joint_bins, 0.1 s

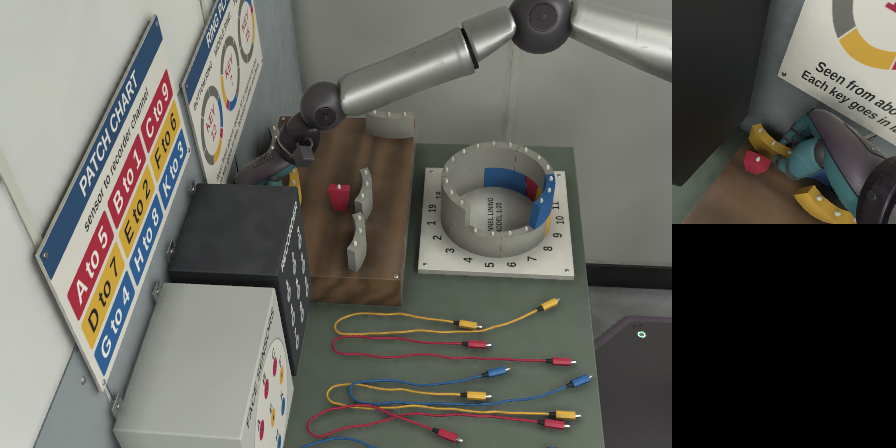R joints 8 79 40 36 -30 33 7, 841 121 46, 1 26 -97, 99 10 4, 5, tips 15 32 124, 15 60 126, 6 43 74, -10 41 66, -22 39 59. Torso joints 704. Base. Camera 522 1101 1064, 13 -69 -71, -99 -12 -7

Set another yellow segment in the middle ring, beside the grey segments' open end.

128 128 128 128 128 128 128 8 128 128 128 128 127 127 128 128 128 128 128 128 128 128 128 128 128 128 128
